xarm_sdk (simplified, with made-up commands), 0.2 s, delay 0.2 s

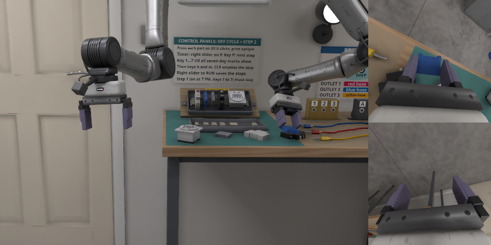R 515 -218 140, 8 9 -99, 5 -100 -9, 94. L 36 241 60, 66 21 -72, 48 -86 19, 50. Base. Camera 1403 165 377, -95 -20 -24, -21 98 2
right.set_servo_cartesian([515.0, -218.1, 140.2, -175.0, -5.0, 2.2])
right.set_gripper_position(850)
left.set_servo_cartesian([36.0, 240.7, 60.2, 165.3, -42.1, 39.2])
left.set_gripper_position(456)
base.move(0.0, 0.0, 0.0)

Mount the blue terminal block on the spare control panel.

right.set_servo_cartesian([515.1, -218.2, 140.1, -175.1, -5.0, 2.2])
left.set_servo_cartesian([6.0, 164.6, 83.0, 149.3, -18.4, 58.4])
left.set_gripper_position(366)
base.move(-0.1, 0.0, 0.0)
